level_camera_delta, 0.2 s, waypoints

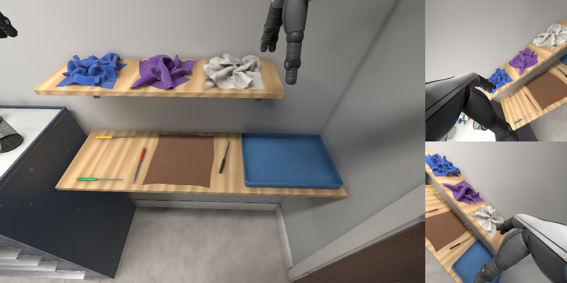R 111 146 325, 0 100 0, -11 0 99, 96, tips 15 -12 123, 21 106 124, 4 106 125. L -306 97 262, 0 100 0, 11 0 -99, 96, tips 15 12 123, 21 -106 124, 4 -106 125. Base. Camera 628, 0 74 68, 100 0 0

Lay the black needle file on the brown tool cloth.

R496501502500500500500 L495502502500500500500 B548570440
